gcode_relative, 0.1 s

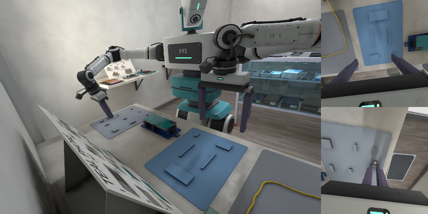R 456 -323 15, -27 0 -96, -1 -100 0, 14. L 352 299 123, 0 0 -100, -1 -100 0, 128. Base. Camera 798 489 393, -63 -67 -40, -70 71 -10

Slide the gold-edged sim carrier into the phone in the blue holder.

T1 G91 G1 X0.7 Y0.0 Z0.8 A-0.1 B2.9 C0.0 S7.2
